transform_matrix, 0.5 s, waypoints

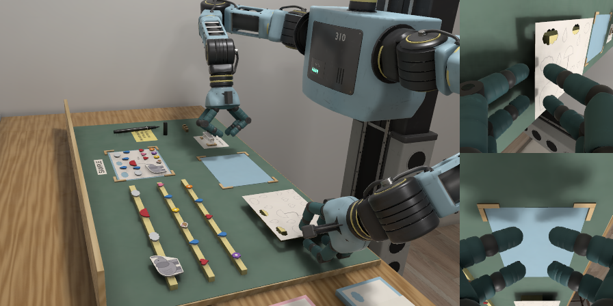R 337 -104 62, 0 26 -97, -100 0 0, 20, tips 19 -18 109, 19 18 109, -19 18 109, -19 -18 109. L 335 334 48, 1 -78 -63, 0 -63 78, 13, tips 19 14 131, 19 -15 131, -19 -15 131, -19 15 131. Base. Camera 737 875 451, -36 -85 -37, -93 37 5
right matrix: 0.005 -1.000 -0.002 0.337 -0.966 -0.005 0.260 -0.104 -0.260 0.000 -0.966 0.062; gripper: 0.020; thumb: 0.019 -0.018 0.109; index: 0.019 0.018 0.109; middle: -0.019 0.018 0.109; ring: -0.019 -0.018 0.109
left matrix: 1.000 0.000 0.005 0.335 0.004 -0.626 -0.780 0.334 0.003 0.780 -0.626 0.048; gripper: 0.013; thumb: 0.019 0.014 0.131; index: 0.019 -0.015 0.131; middle: -0.019 -0.015 0.131; ring: -0.019 0.015 0.131
base: 0.000 0.000 0.000

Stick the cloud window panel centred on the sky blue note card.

left matrix: 1.000 -0.001 0.005 0.335 0.003 -0.626 -0.780 0.311 0.003 0.780 -0.626 0.040
